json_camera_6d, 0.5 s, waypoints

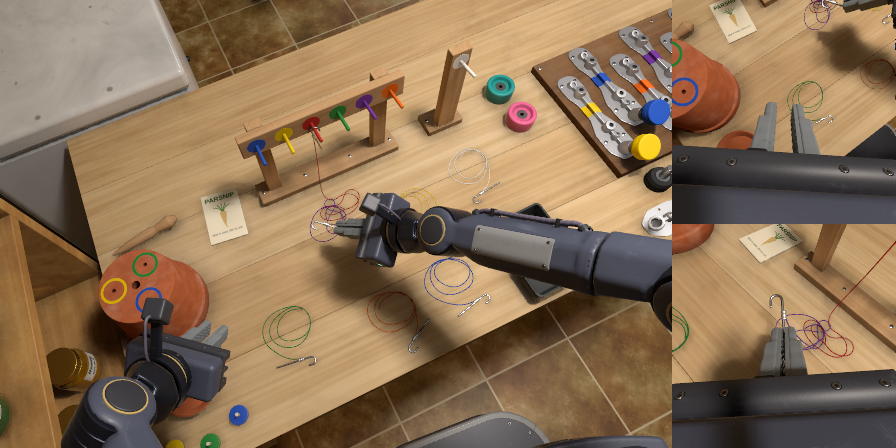R 12 8 862, -65 -2 76, 28 -93 23, 2. L -171 150 683, 19 -18 96, 97 21 -15, 15. Camera 879, -6 -41 -91
{"right": {"position": [0.012, 0.008, 0.862], "rotation": [-0.700, -0.363, -0.615, 0.284, -0.932, 0.226], "gripper": 0.002}, "left": {"position": [-0.171, 0.150, 0.683], "rotation": [0.177, -0.960, -0.215, 0.965, 0.213, -0.153], "gripper": 0.015}}

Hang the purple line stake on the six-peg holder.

{"right": {"position": [0.078, -0.061, 0.832], "rotation": [-0.393, -0.413, -0.821, 0.668, -0.743, 0.054], "gripper": 0.000}, "left": {"position": [-0.171, 0.150, 0.683], "rotation": [0.177, -0.960, -0.215, 0.965, 0.213, -0.153], "gripper": 0.015}}
